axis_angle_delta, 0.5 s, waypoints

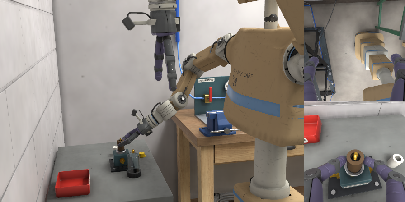R 437 -459 962, 80 -17 -58, -20 -98 1, 30, tips 0 -22 146, 0 24 146. L 393 246 1334, 0 0 -100, 0 -100 0, 126, tips 0 75 146, 0 -74 147. Base. Camera 560 1031 1457, -17 -96 -21, -98 18 -4

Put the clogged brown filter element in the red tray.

right position: 0.0 0.0 1.3; gripper: 1.0; thumb: 0.0 1.1 -0.4; index: 0.0 -1.5 -0.5
left position: 0.0 0.0 0.0; rotation: -0.70 -0.72 0.05 0.1
base: 0.0 0.0 0.0
